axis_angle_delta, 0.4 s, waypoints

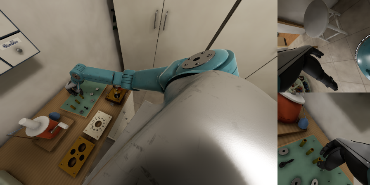R 640 -118 829, 1 0 -100, 87 49 0, 23, tips 15 28 125, 24 66 125, 7 67 125. L 103 306 611, -63 -10 -77, -52 -68 51, 96, tips 15 12 123, 21 -106 124, 4 -106 125. Base. Camera 103 -59 1363, 31 -46 -83, -83 -56 0

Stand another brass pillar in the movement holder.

right position: 0.0 -0.1 -1.7; rotation: 0.59 0.03 -0.81 0.7; gripper: 2.3; thumb: 0.0 0.1 0.0; index: 0.0 -0.1 0.0; middle: 0.0 0.0 0.0
left position: 0.0 0.0 0.0
base: 0.0 0.0 0.0
